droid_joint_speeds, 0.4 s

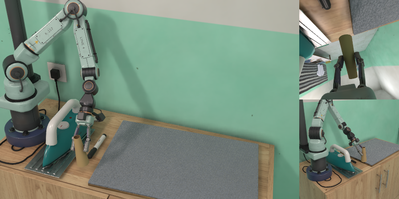R joints -44 46 -39 134 21 10 -81, 294 -120 114, 12 -73 -67, 99 7 10, 31. Camera 765 -887 864, -25 80 -54, 95 31 2

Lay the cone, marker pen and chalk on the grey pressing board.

[0.05, -0.02, 0.05, -0.08, -0.01, -0.27, 0.58, 0.71]
